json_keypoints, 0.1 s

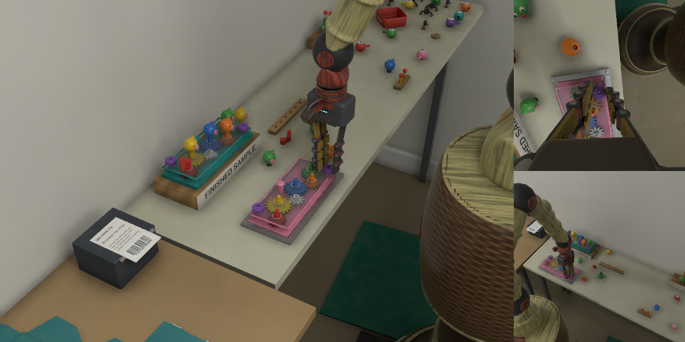R 430 -46 55, -1 0 -100, -93 36 1, 23. Base. Camera 247 1080 931, 23 -75 -62, -96 -28 -2
{"arm": {"points": [431.8, -45.5, 175.3, 450.1, -53.8, 55.1, 410.1, -38.3, 55.6]}, "base": [0.0, 0.0, 0.000]}

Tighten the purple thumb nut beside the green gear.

{"arm": {"points": [431.8, -44.6, 175.3, 442.0, -57.9, 55.3, 420.0, -32.8, 55.3]}}
